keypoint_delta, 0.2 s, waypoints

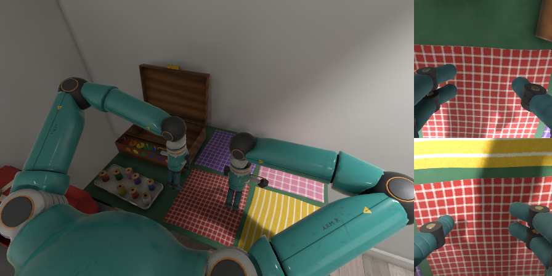R 82 608 372, 0 100 0, -38 0 -93, 56, tips 0 -39 146, 12 35 147, -12 35 147. L -105 607 447, -1 100 1, 38 -1 93, 57, tips 0 39 146, 12 -35 147, -12 -35 147. Base. Camera 1479, -2 68 74, 100 3 0

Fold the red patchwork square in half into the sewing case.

R500515499497500492504500508t500503500i500498500m500498500 L502514498497500493502500509t500497500i500502500m500502500 B500500500
